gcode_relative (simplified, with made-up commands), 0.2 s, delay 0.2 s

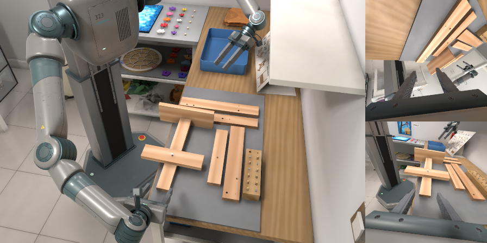R 606 -251 876, -40 75 -52, 88 48 0, 71. L 385 371 978, -15 -79 -60, 91 -34 23, 65. Base. Camera 1085 -628 1818, -49 51 -71, 73 68 -1

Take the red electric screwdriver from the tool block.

T2 G91 G1 X-8.1 Y48.5 Z2.6 A3.1 B3.3 C9.9 S65.4
